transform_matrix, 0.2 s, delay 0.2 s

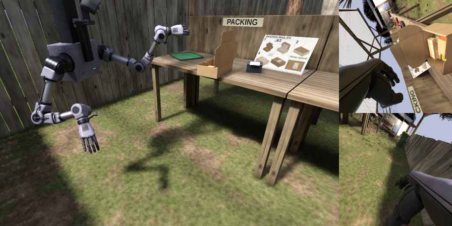R 356 -408 648, 7 0 -100, 74 -68 5, 96, tips 15 -12 123, 26 105 124, 5 106 125, -16 106 122, -40 102 103. L 697 480 1169, 42 89 -17, -90 39 -18, 25, tips 15 -26 125, 22 -66 126, 5 -66 126, -11 -40 66, -27 -38 59. Base. Camera 1073 -1106 1332, -28 83 -48, 95 31 -3
right matrix: 0.673 0.736 0.071 0.356 0.738 -0.675 0.005 -0.408 0.051 0.049 -0.997 0.648; gripper: 0.096; thumb: 0.015 -0.012 0.123; index: 0.026 0.105 0.124; middle: 0.005 0.106 0.125; ring: -0.016 0.106 0.122; little: -0.040 0.102 0.103
left matrix: 0.090 -0.902 0.423 0.697 -0.229 0.395 0.890 0.480 -0.969 -0.177 -0.170 1.169; gripper: 0.025; thumb: 0.015 -0.026 0.125; index: 0.022 -0.066 0.126; middle: 0.005 -0.066 0.126; ring: -0.011 -0.040 0.066; little: -0.027 -0.038 0.059
base: 0.000 0.000 0.000

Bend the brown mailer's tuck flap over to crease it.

right matrix: 0.673 0.736 0.072 0.361 0.738 -0.675 0.004 -0.410 0.052 0.051 -0.997 0.650
left matrix: 0.093 -0.901 0.423 0.700 -0.230 0.394 0.890 0.478 -0.969 -0.180 -0.171 1.170; thumb: 0.014 -0.027 0.125; index: 0.022 -0.066 0.125
base: 0.084 -0.046 0.005
